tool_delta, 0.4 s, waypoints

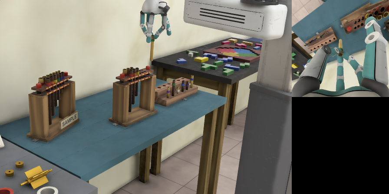R 43 299 1556, 0 100 1, -88 0 48, 8, tips 0 -12 146, 92 -30 144, 7 10 146, -7 9 146, -90 -29 145. Base. Camera 1223, 2 34 94, 100 -5 0

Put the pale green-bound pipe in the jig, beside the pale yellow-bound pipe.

R589505467500501500492t500513492i498501501m494491494r507491494l500500500
